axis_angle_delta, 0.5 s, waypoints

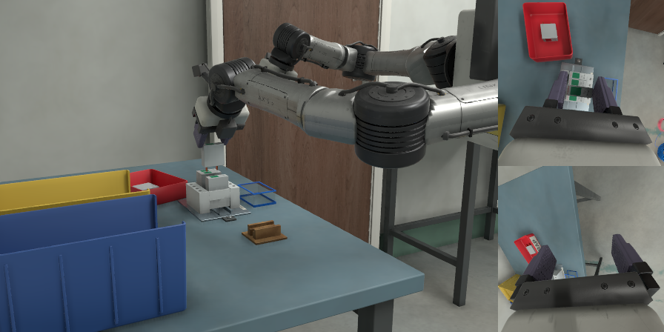R 442 -459 187, 37 -21 -91, -91 -29 -30, 94. L 622 -151 157, 18 -68 -71, -97 -26 0, 44. Base. Camera 742 925 360, -18 -95 -24, -98 18 -1

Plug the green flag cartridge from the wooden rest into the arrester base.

right position: 0.0 0.0 0.0; rotation: 0.92 0.39 -0.02 0.9
left position: 0.0 0.0 -4.1; rotation: -0.09 -0.14 -0.99 0.1; gripper: 3.4
base: 0.0 0.0 0.0
